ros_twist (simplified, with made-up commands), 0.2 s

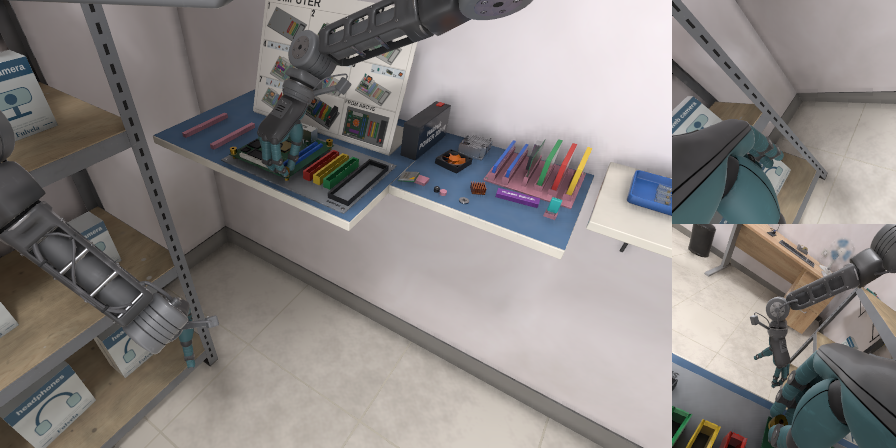R 324 -57 914, 0 0 -100, -83 56 0, 5, tips 16 36 123, 23 57 125, 6 55 124, -10 40 60. L 75 111 632, -1 0 -100, -88 -48 1, 96, tips 15 12 123, 21 -106 124, 4 -106 125, -13 -107 122. Camera -371 -267 1364, 76 11 -64, 15 -99 0

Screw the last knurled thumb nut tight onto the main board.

right_twist: {linear: {x: 0.006, y: 0.006, z: 0.000}, angular: {x: 0.00, y: 0.00, z: -1.76}}
right_gripper: {position: 0.000}
right_thumb: {thumb_x: -0.006, thumb_y: -0.095, thumb_z: 0.044}
right_index: {index_x: 0.012, index_y: 0.046, index_z: 0.023}
right_middle: {middle_x: 0.002, middle_y: 0.037, middle_z: 0.024}
right_ring: {ring_x: 0.000, ring_y: -0.002, ring_z: 0.011}
left_twist: {linear: {x: 0.000, y: 0.000, z: 0.000}, angular: {x: 0.00, y: 0.00, z: 0.00}}
left_gripper: {position: 0.096}
left_thumb: {thumb_x: 0.000, thumb_y: 0.000, thumb_z: 0.000}
left_index: {index_x: 0.000, index_y: 0.000, index_z: 0.000}
left_middle: {middle_x: 0.000, middle_y: 0.000, middle_z: 0.000}
left_ring: {ring_x: 0.000, ring_y: 0.000, ring_z: 0.000}
